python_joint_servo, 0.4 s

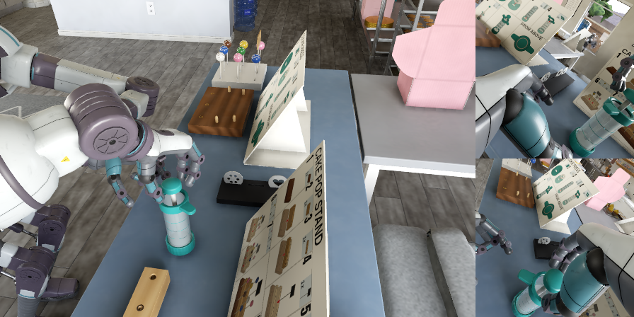R joints -24 106 73 101 115 -65 -21, 710 -396 183, 0 4 -100, 70 72 3, 49, tips 22 24 153, 34 93 155, 9 92 154. L joints 105 5 -84 120 3 -103 152, 634 -290 81, 52 -71 -47, -81 -59 0, 56, tips 21 -6 153, 21 -110 155, 9 -54 93. Torso joints 291. Base. Camera 805 -954 667, 5 79 -61, 100 -8 -1
right.servo_j([-0.416, 1.843, 1.279, 1.764, 2.002, -1.134, -0.360])
right.gripper.move(0.049)
right.move_thumb(0.022, 0.024, 0.153)
right.move_index(0.034, 0.093, 0.155)
right.move_middle(0.009, 0.092, 0.154)
left.servo_j([1.828, 0.091, -1.459, 2.098, 0.060, -1.799, 2.653])
left.gripper.move(0.056)
left.move_thumb(0.021, -0.006, 0.153)
left.move_index(0.021, -0.110, 0.155)
left.move_middle(0.009, -0.054, 0.093)
torso.move(0.291)
base.move(0.000, 0.000, 0.000)

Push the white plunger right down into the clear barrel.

right.servo_j([-0.391, 1.858, 1.295, 1.738, 2.018, -1.173, -0.356])
right.gripper.move(0.060)
right.move_thumb(0.022, 0.017, 0.153)
right.move_index(0.034, 0.099, 0.154)
right.move_middle(0.009, 0.099, 0.154)
left.servo_j([1.829, 0.091, -1.458, 2.099, 0.061, -1.800, 2.652])
left.move_thumb(0.022, -0.006, 0.153)
